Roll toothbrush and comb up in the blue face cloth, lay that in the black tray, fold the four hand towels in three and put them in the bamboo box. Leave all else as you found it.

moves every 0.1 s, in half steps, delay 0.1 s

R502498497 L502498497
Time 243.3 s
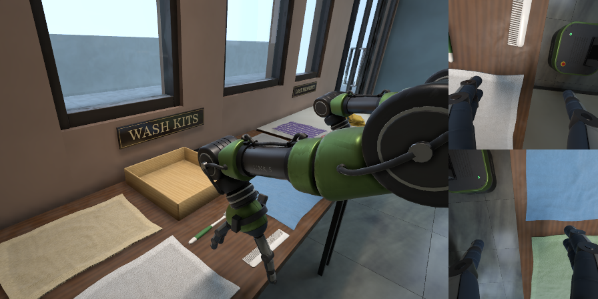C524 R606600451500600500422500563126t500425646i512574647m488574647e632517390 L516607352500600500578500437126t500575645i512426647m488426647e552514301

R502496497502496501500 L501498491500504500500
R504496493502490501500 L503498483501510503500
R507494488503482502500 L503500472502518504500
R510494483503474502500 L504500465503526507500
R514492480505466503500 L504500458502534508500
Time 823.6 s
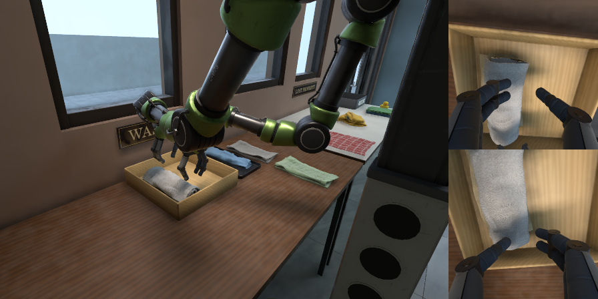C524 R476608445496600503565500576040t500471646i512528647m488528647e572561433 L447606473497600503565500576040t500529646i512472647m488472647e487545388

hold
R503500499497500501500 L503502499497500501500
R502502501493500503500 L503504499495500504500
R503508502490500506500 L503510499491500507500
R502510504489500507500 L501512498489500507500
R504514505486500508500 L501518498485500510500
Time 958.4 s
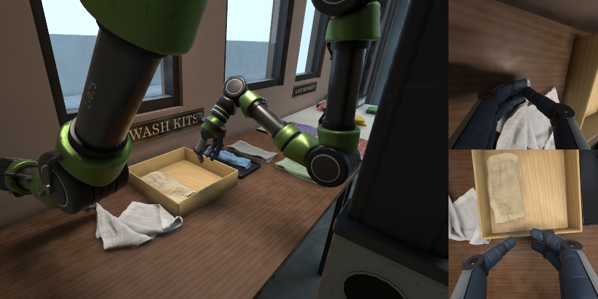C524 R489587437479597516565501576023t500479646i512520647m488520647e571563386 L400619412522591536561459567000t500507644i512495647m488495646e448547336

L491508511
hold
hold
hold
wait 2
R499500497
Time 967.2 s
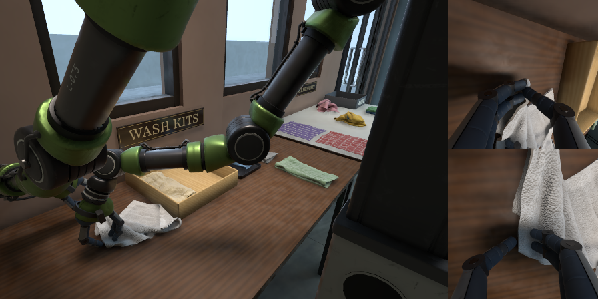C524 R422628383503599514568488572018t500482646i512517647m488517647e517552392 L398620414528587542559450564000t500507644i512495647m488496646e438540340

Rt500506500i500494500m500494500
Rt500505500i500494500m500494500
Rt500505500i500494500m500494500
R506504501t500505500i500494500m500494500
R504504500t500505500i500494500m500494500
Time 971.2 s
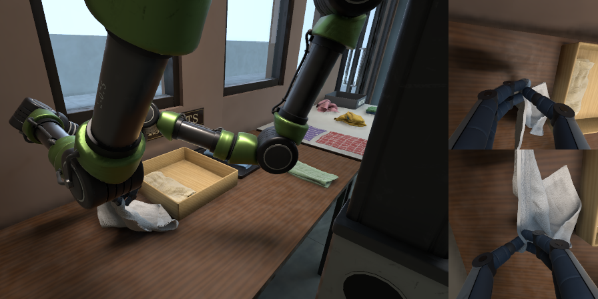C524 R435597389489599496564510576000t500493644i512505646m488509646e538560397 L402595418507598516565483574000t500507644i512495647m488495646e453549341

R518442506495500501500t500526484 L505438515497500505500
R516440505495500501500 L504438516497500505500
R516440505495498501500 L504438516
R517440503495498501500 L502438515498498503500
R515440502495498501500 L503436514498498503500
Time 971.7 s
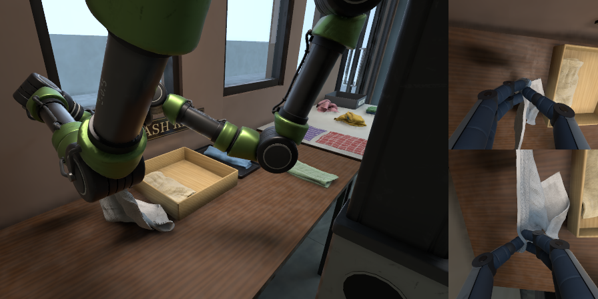C524 R438584392486599493564515576000t500493644i512505646m488509646e538560398 L403582421504599513565488575000t500507644i512495647m488495646e453547344

R513440501495500501500 L502436513497500505500
R511440502 L500436512
R511440502 L498438511500500504500
R509442501 L498440511500498504500
R508446498497498498500 L498444511501498505500
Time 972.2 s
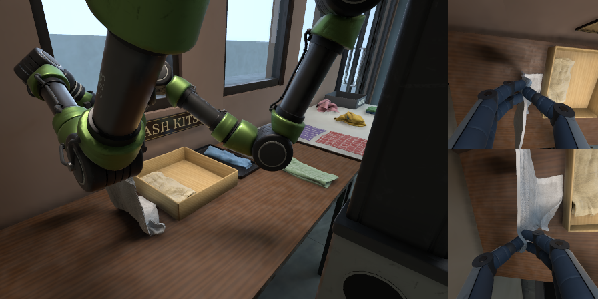C524 R439570393484598490563518575000t500493644i512505646m488509646e535559399 L405570422502599510565491575000t500507644i512495647m488495646e451545347

R507450497 L497448510
R507458497 L497454510500500504500
R507464497497500501500 L496462507
R508478495 L496474507501500503500
R506490494498500499500
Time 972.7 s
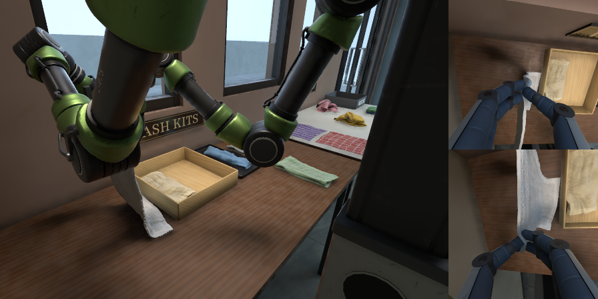C524 R439560394484598489563519575000t500493644i512505646m488509646e530557400 L405560423500600509565493575000t500507644i512495647m488495646e450542350

hold
hold
hold
R507500492
hold
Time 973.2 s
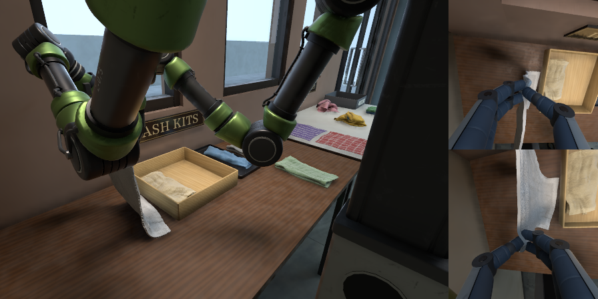C524 R439559395483598489563519575000t500493644i512505646m488509646e529557401 L405558423500600509565493575000t500507644i512495647m488495646e449542351

hold
hold
hold
hold
hold
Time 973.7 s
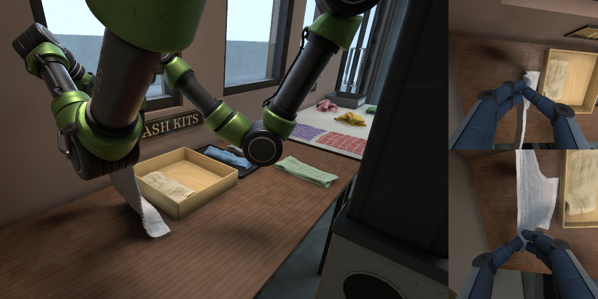C524 R439559395483598489563519575000t500493644i512505646m488509646e529557401 L405558423500600509565493575000t500507644i512495647m488495646e449542351

hold
R500500496 L495496504
R497498498 L494494506
R493494503 L494492506
R492494505 L494490506
R492494505
R492496505 L497492505
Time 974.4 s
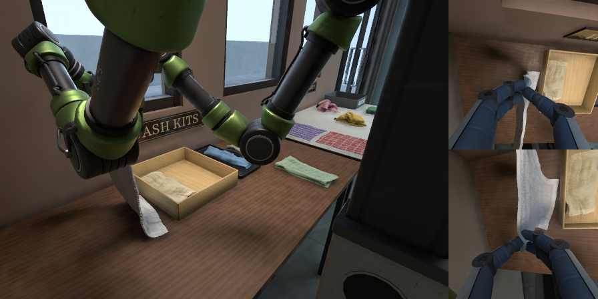C524 R438558396484598489563519575000t500493644i512505646m488509646e527557401 L404557424500600509565493575000t500507644i512495647m488495646e449541351

R493496503
L499496502
hold
hold
hold
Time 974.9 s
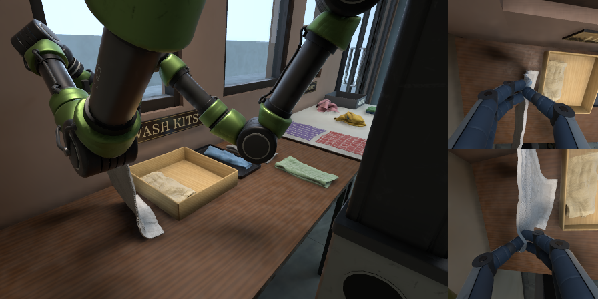C524 R436557397484598489563519575000t500493644i512505646m488509646e526556402 L404556424499600510565493576000t500507644i512495647m488495646e448541352

hold
R503494499 L500494500
R503484499e497482501 L500482500e496480502
R501468498e497466501 L502466501e498464503
R502452497e497452501 L502450501e498450503
R502440497e492446502 L502438501e495444504
R504438498e492446502 L500436500e494442506
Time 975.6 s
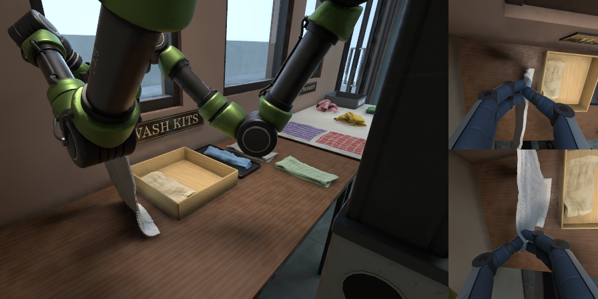C524 R437551397484598489563519575000t500493644i512505646m488509646e526551402 L404550424499600510565493576000t500507644i512495647m488495646e448536352

R501442498e493446503 L499440502e495444504
R501448498e496448502 L499448502e496446502
R501450498e497448501 L502450501e498446503
R501450498e499448502 L502450501e499446502
R503450499e499446502 L502448501e499446502
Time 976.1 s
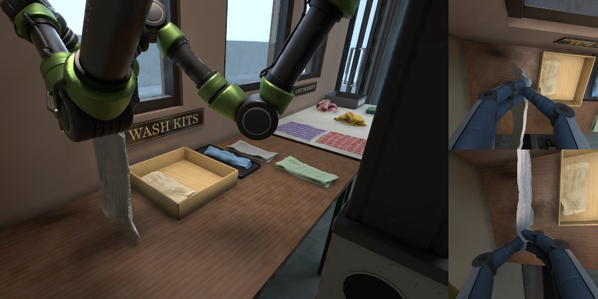C524 R436538397484598489563519575000t500493644i512505646m488509646e525538402 L404537424499600510565493576000t500507644i512495647m488495646e448522352

R504450498e499446502 L500448500e497444501
R504448498e497446501 L500446500e496444502
R501448498e497448501 L500448500e496446502
R501456498e500450500 L502454501e499448502
R501470498e504458500 L502468501e500458500
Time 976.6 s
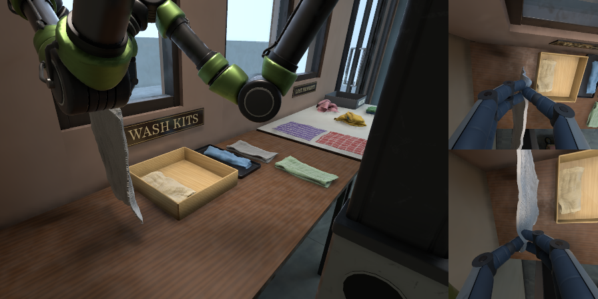C524 R437527397484598489563519575000t500493644i512505646m488509646e525528402 L404527424499600510565493576000t500507644i512495647m488495646e448513352

hold
hold
hold
hold
hold
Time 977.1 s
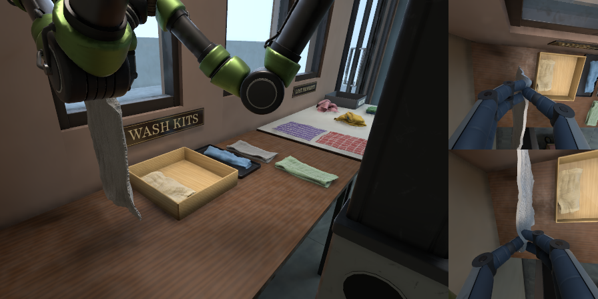C524 R437525397484598489563519575000t500493644i512505646m488509646e526523402 L404524424499600510565493576000t500507644i512495647m488495646e448508352

L500498500
hold
hold
hold
hold
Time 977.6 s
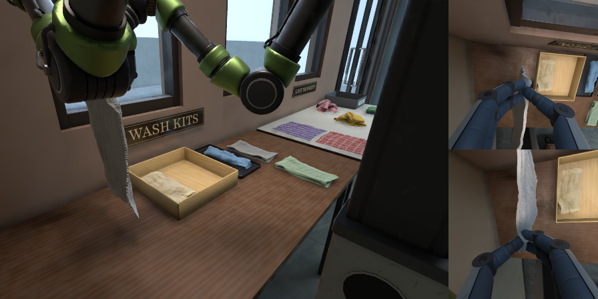C524 R437525397484598489563519575000t500493644i512505646m488509646e526523402 L404524424499600510565493576000t500507644i512495647m488495646e448508352

B500493500
B500480500
B500466500
B500454500
B500446500
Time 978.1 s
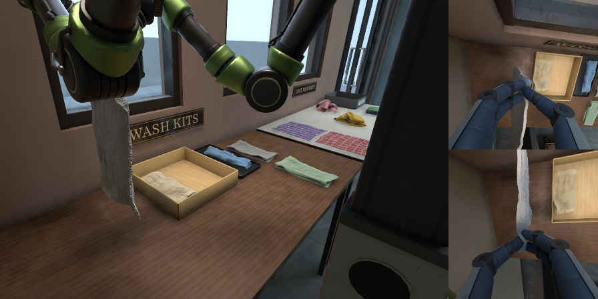C524 R442525403484598489563518576000t500493644i512505646m488509646e531523408 L409524430500599510565492576000t500507644i512495647m488495646e453508357

B500443500
B500446500
B500454500
B500465500
B500479500
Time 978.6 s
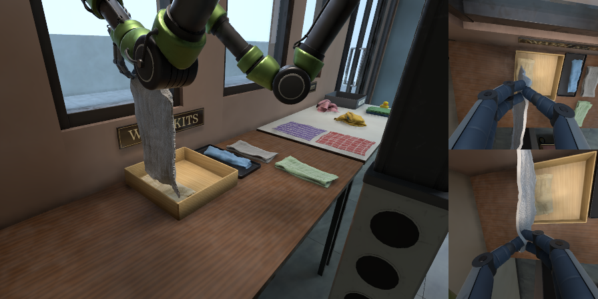C524 R463525429483598488563520575000t500493644i512505646m488509646e551523432 L430524457499600509565494576000t500507644i512495647m488495646e473508382

hold
hold
hold
hold
hold
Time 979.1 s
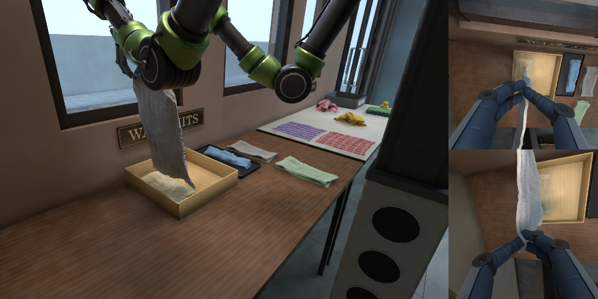C524 R462525428484598489563519576000t500493644i512505646m488509646e552523434 L429524455499600510565493576000t500507644i512495647m488495646e474508383

hold
R507498504 L507498504 B500500500
R503498499500500500500
hold
hold
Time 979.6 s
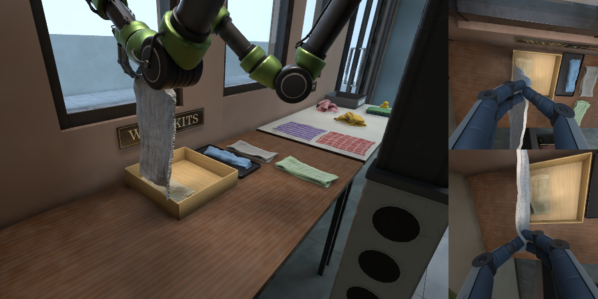C524 R463525429484598489563519575000t500493644i512505646m488509646e552523434 L430524456499600509565493576000t500507644i512495647m488495646e474508383

hold
hold
hold
hold
hold
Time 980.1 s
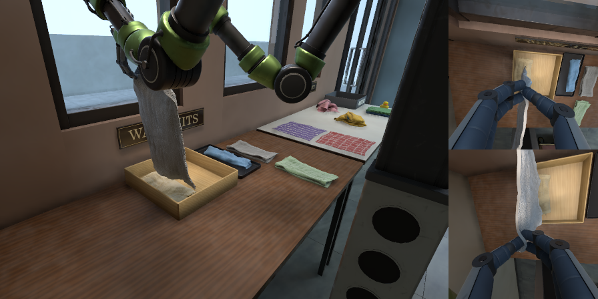C524 R462525428484598489563519575000t500493644i512505646m488509646e552523434 L429524456499600510565493576000t500507644i512495647m488495646e474508383

hold
hold
hold
hold
hold
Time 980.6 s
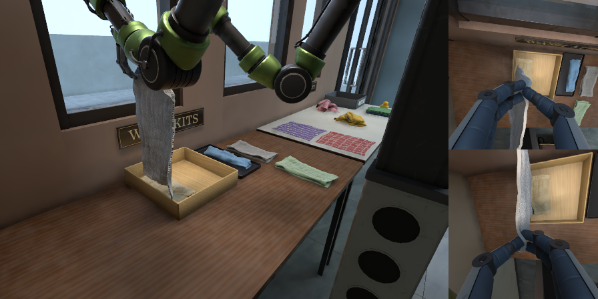C524 R462525428484598489563519575000t500493644i512505646m488509646e552523434 L429524456499600510565493576000t500507644i512495647m488495646e474508383

hold
hold
hold
hold
hold
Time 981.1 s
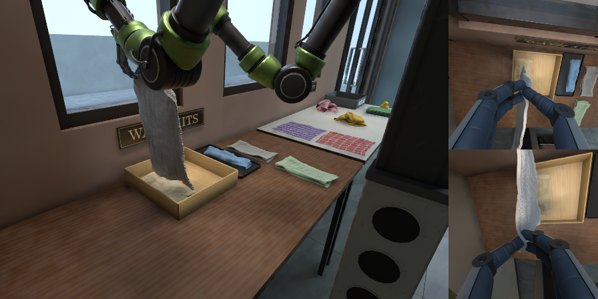C524 R462525428484598489563519575000t500493644i512505646m488509646e552523434 L429524456499600510565493576000t500507644i512495647m488495646e474508383

hold
hold
hold
hold
hold
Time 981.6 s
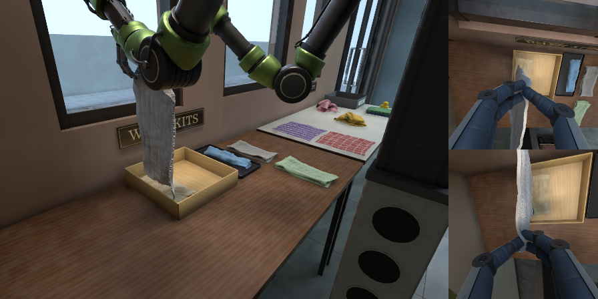C524 R462525428484598489563519575000t500493644i512505646m488509646e552523434 L429524456499600510565493576000t500507644i512495647m488495646e474508383

hold
hold
hold
hold
hold
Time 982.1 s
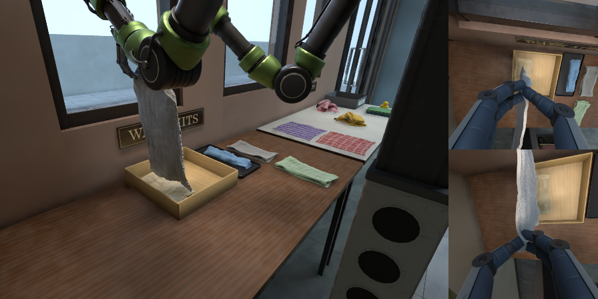C524 R462525428484598489563519575000t500493644i512505646m488509646e552523434 L429524456499600510565493576000t500507644i512495647m488495646e474508383

hold
hold
hold
hold
hold
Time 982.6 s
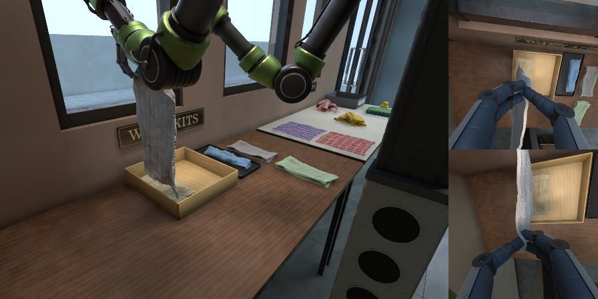C524 R462525428484598489563519575000t500493644i512505646m488509646e552523434 L429524456499600510565493576000t500507644i512495647m488495646e474508383

hold
hold
hold
hold
hold
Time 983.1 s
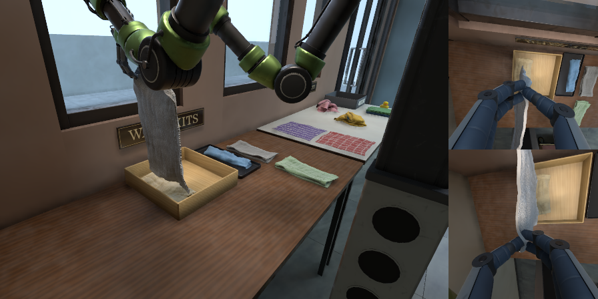C524 R462525428484598489563519575000t500493644i512505646m488509646e552523434 L429524456499600510565493576000t500507644i512495647m488495646e474508383

hold
hold
hold
hold
hold
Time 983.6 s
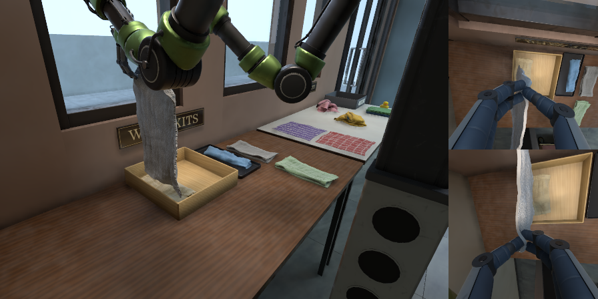C524 R462525428484598489563519575000t500493644i512505646m488509646e552523434 L429524456499600510565493576000t500507644i512495647m488495646e474508383

hold
hold
hold
hold
hold
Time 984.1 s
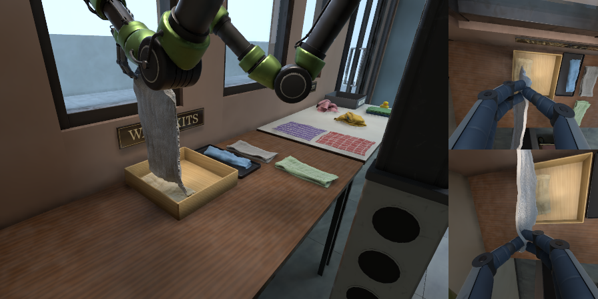C524 R462525428484598489563519575000t500493644i512505646m488509646e552523434 L429524456499600510565493576000t500507644i512495647m488495646e474508383

hold
hold
hold
hold
hold
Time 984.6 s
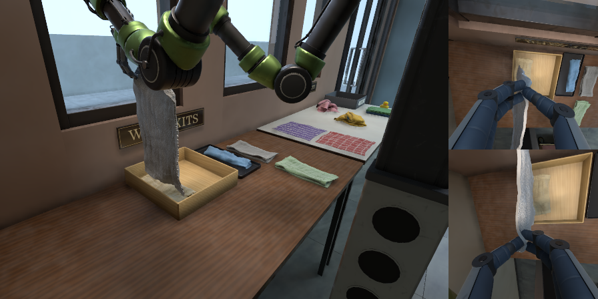C524 R462525428484598489563519575000t500493644i512505646m488509646e552523434 L429524456499600510565493576000t500507644i512495647m488495646e474508383

hold
hold
hold
hold
hold
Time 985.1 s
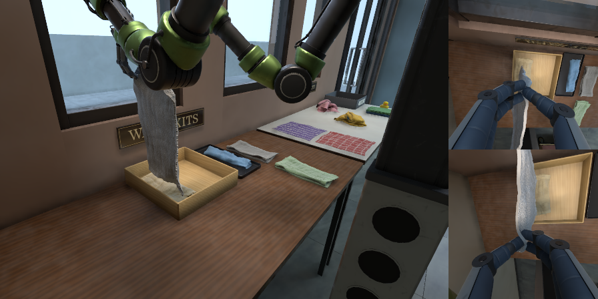C524 R462525428484598489563519575000t500493644i512505646m488509646e552523434 L429524456499600510565493576000t500507644i512495647m488495646e474508383

hold
hold
hold
hold
hold
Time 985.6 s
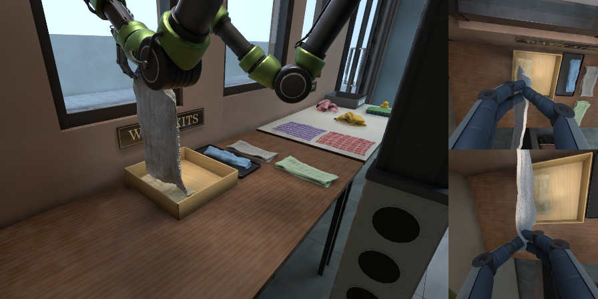C524 R462525428484598489563519575000t500493644i512505646m488509646e552523434 L429524456499600510565493576000t500507644i512495647m488495646e474508383

hold
hold
hold
hold
hold
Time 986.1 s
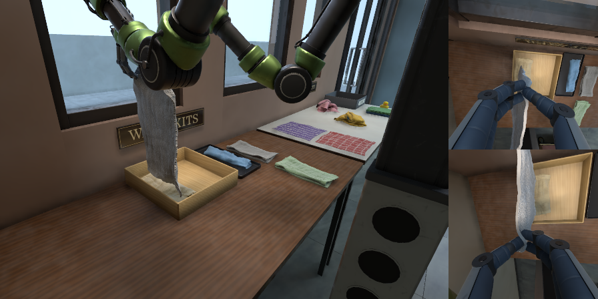C524 R462525428484598489563519575000t500493644i512505646m488509646e552523434 L429524456499600510565493576000t500507644i512495647m488495646e474508383

hold
hold
hold
hold
hold
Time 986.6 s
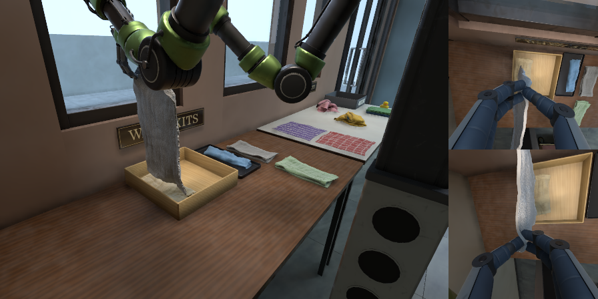C524 R462525428484598489563519575000t500493644i512505646m488509646e552523434 L429524456499600510565493576000t500507644i512495647m488495646e474508383

hold
hold
hold
hold
hold
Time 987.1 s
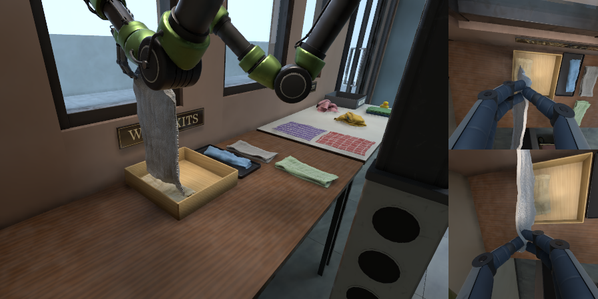C524 R462525428484598489563519575000t500493644i512505646m488509646e552523434 L429524456499600510565493576000t500507644i512495647m488495646e474508383

hold
hold
hold
hold
hold
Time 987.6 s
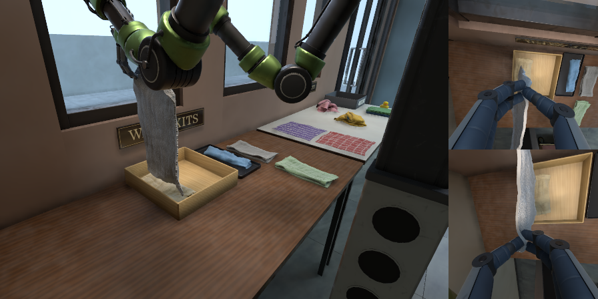C524 R462525428484598489563519575000t500493644i512505646m488509646e552523434 L429524456499600510565493576000t500507644i512495647m488495646e474508383

hold
hold
hold
hold
hold
hold
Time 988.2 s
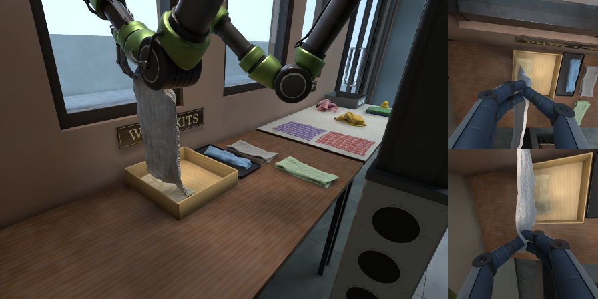C524 R462525428484598489563519575000t500493644i512505646m488509646e552523434 L429524456499600510565493576000t500507644i512495647m488495646e474508383

hold
hold
hold
hold
hold
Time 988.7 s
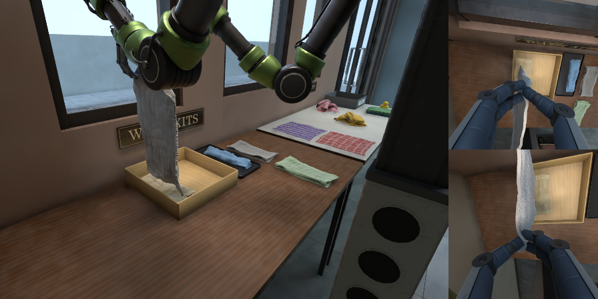C524 R462525428484598489563519575000t500493644i512505646m488509646e552523434 L429524456499600510565493576000t500507644i512495647m488495646e474508383

hold
hold
hold
hold
hold
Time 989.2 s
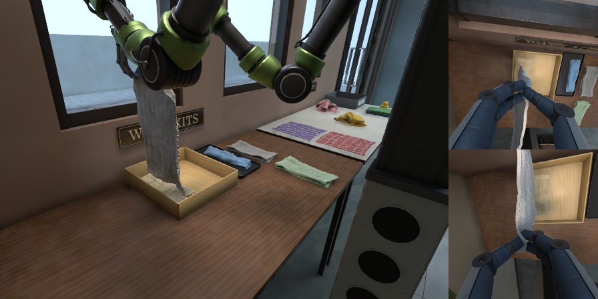C524 R462525428484598489563519575000t500493644i512505646m488509646e552523434 L429524456499600510565493576000t500507644i512495647m488495646e474508383

hold
hold
hold
hold
hold
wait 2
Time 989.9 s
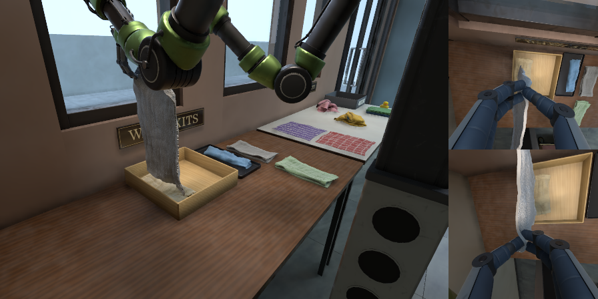C524 R462525428484598489563519575000t500493644i512505646m488509646e552523434 L429524456499600510565493576000t500507644i512495647m488495646e474508383

hold
hold
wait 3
R503500499
R502502501 L502498501499498502500
R502504504500498500500 L500498500
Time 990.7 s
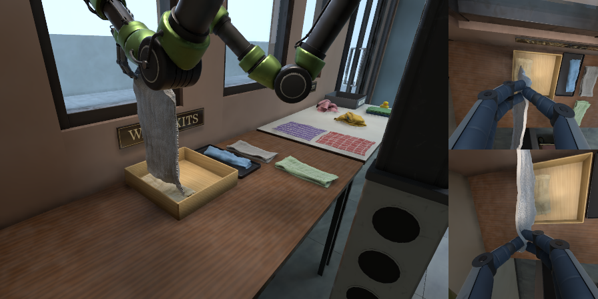C524 R462525428484598489563519575000t500493644i512505646m488509646e552523434 L429524456499600510565493576000t500507644i512495647m488495646e474508383

R502506504 L500498500497498501500
R502508504500496500500 L500500500496496502500
R501508503 L500500500
R500508504499496502500 L500498500498496503500
R500508504499496502500 L498498499498496503500
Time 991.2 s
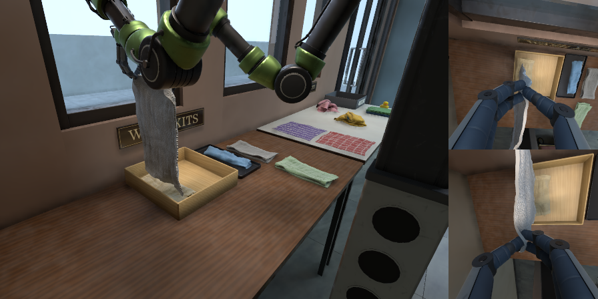C524 R462527429484598488561519577000t500493644i512505646m488509646e552523434 L429524456498600508563496577000t500507644i512495647m488495646e474508384

R501508503
R501508503502496501500 L498500499496496502500
R502510501 L500502500
R503510502 L501506498
R504510500 L501508498499498502500
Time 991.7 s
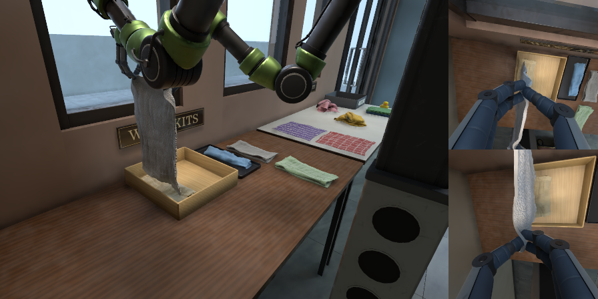C524 R461529430484598488559519578000t500493644i512505646m488509646e552524434 L428525456496600505562498579000t500507644i512495647m488495646e475508384

R503510499 L499510497
R503510499500498500500 L499510497498498503500
R503510499 L501510498
R503510499 L501510498499498502500
R503512499 L501512498499498502500
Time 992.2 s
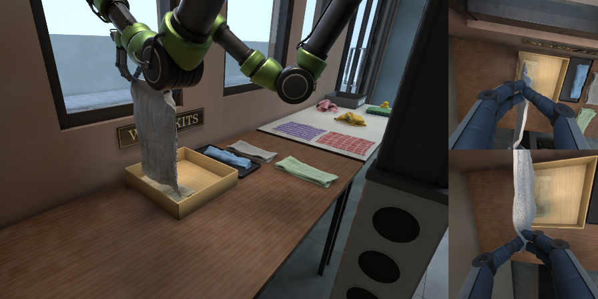C524 R462531430484598488558519579000t500493644i512505646m488509646e553524434 L428527456495600504561500579000t500507644i512495647m488495646e475509384

R503512499 L501512498
R504510500500498500500 L501512498499498502500
R504508500 L501510498
R503508499 L501508498497498501500
R503506499 L501506498
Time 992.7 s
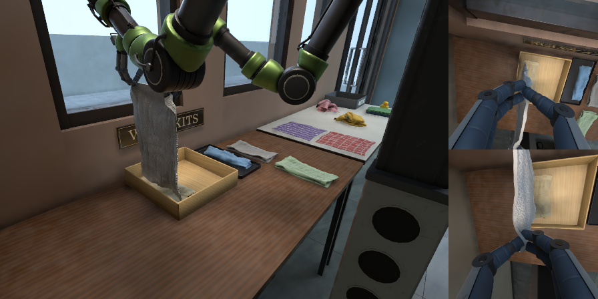C524 R462534431484598488558519579000t500493644i512505646m488509646e554524434 L427530455494600503560501580000t500507644i512495647m488495646e476509383

R503506499 L501504498
hold
hold
R503498499
L503498499
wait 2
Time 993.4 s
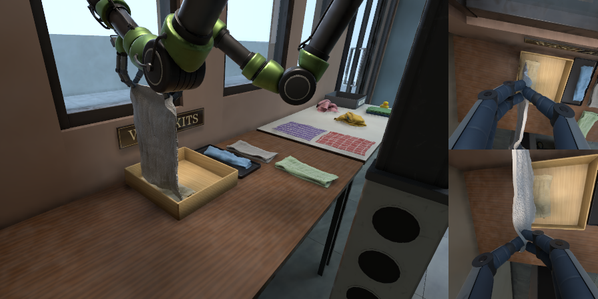C524 R462535431484598488558519579000t500493644i512505646m488509646e555525434 L427531455494600502559502581000t500507644i512495647m488495646e476510383

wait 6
R502498497
hold
hold
hold
hold
L502498497
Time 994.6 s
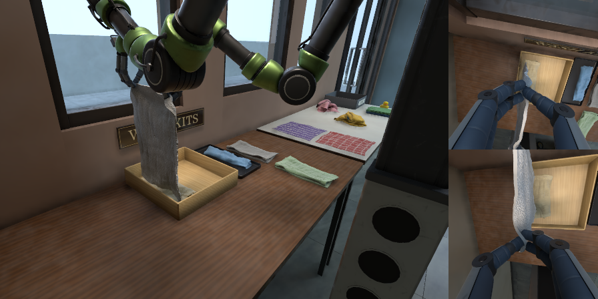C524 R461535431484598488558519579000t500493644i512505646m488509646e555525434 L427531455494600502559502581000t500507644i512495647m488495646e476510383

R500500496 L500500496
R499500495 L498500492502500501500
R495500492500498500500 L494500490
R495502492 L494502490
R496506491 L494506490
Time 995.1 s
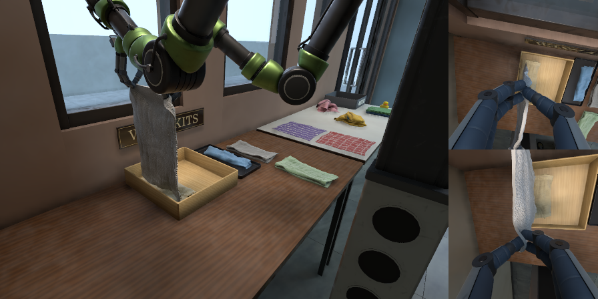C524 R461535430484598488558519580000t500493644i512505646m488509646e554524434 L427531454493600503559501581000t500507644i512495647m488495646e476510382

R499512495 L498512492
R502516497 L500516496
R507516504 L507516504
R511516509 L513516513
R519514516503502499500 L521514519
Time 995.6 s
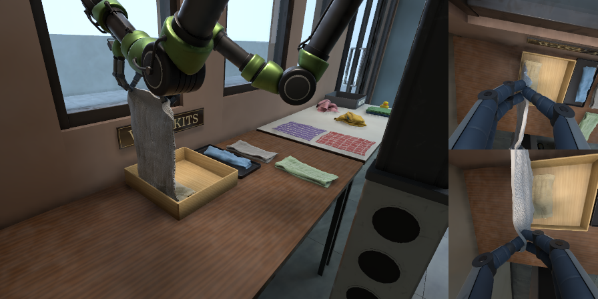C524 R460538429484598488557519580000t500493644i512505646m488509646e555525433 L426534453494600503559501581000t500507644i512495647m488495646e477511381

R523512521 L527512525502502501500
R525512524504504498500 L528512528
R524510526 L528510531503502499500
R524510526502504497500 L527510530501502498500
R525510524502502497500 L527510530501504498500
